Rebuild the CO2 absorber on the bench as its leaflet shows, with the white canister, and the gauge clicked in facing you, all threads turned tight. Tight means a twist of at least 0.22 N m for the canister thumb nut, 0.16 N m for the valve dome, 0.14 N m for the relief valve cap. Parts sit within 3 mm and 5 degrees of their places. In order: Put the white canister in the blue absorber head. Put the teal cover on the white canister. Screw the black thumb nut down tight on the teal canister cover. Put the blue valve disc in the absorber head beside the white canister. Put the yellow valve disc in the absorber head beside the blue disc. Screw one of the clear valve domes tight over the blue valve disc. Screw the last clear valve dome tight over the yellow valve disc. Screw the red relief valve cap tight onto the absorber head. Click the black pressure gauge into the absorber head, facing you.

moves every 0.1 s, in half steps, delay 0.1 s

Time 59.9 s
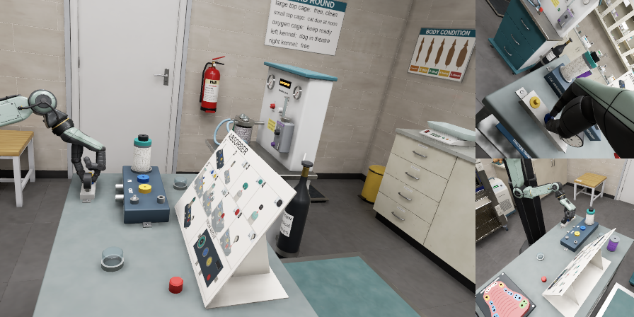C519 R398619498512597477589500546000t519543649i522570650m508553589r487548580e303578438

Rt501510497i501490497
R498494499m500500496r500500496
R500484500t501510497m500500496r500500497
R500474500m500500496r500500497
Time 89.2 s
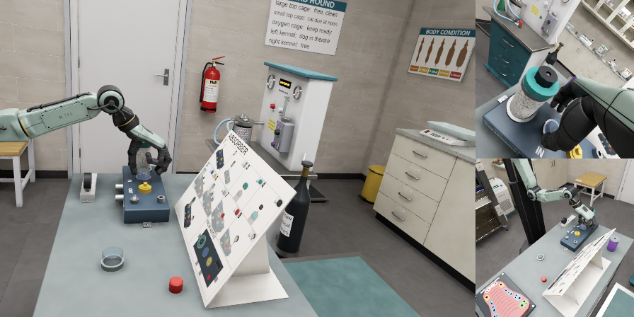C519 R442608508500600500589500545059t520514649i531592650m508592650r487548579e341573458

R537500517t499509499
R544500505t497509499
R543500489t495507499
R536500474t493504500
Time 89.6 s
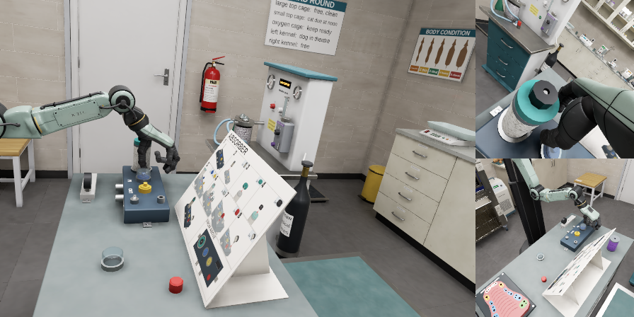C519 R449608513500600500589501545052t524521649i531592650m508592650r487548579e348570461

R524500463t492500500
R512502457t493496500
R497502456t495493500
R484504461t497491501
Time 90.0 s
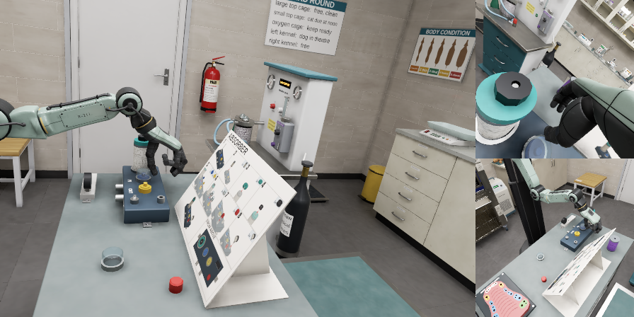C519 R455608505500600500589500545045t517528648i531592650m508592650r487548579e351570459

R471504469t499490501
R461502482t501490501
R458502497t503491500
R459502509t505494500
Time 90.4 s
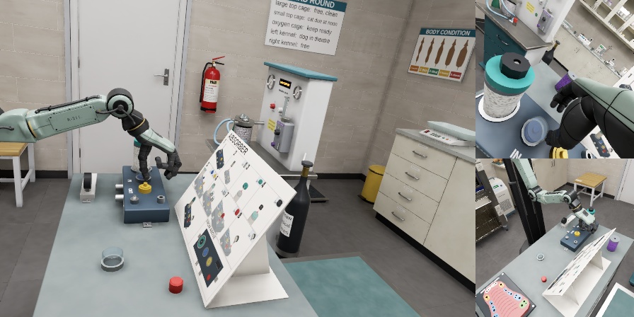C519 R449608500500600500589500545054t513519648i531592650m508592650r487548579e344573456

R466502522t507497501
R476502532t507500501
R492500539t506503501
R502500541t505506500
